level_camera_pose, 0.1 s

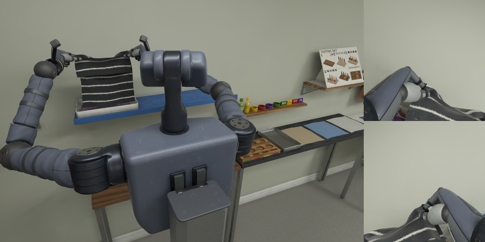R -268 199 1105, -93 25 29, 19 -36 92, 0, tips 15 39 125, 16 52 126, 7 45 63, -10 43 56, -22 42 51. L -471 199 1028, 50 25 83, 75 36 -56, 0, tips 15 -40 126, 16 -53 126, 7 -45 63, -10 -43 56, -22 -42 51. Base. Camera 1816, 0 45 89, 100 1 0
R433550526407525529519464592000t500500500i500500500m500500500r500500500l500500500 L382550507550525583575536444000t500500500i500500500m500500500r500500500l500500500 B500500500

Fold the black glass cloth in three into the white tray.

R429550529407524529519463591000t501512496i502488496r499500500 L378550510550524583575537444000t501486496i502512496r499500500
